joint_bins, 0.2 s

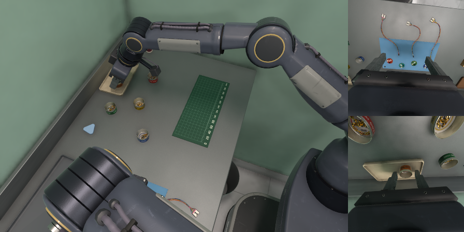R joints -1 63 3 36 -23 54 1, 776 -208 29, 47 4 -88, -9 100 0, 48. L joints -14 27 -3 77 -19 82 15, 507 189 153, 0 0 -100, 0 100 0, 110. Torso joints 375. Camera 402 225 622, 20 -51 -83, -93 -37 0

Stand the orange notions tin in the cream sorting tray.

124 130 129 111 130 152 125 111 128 128 128 128 128 128 128 255 128
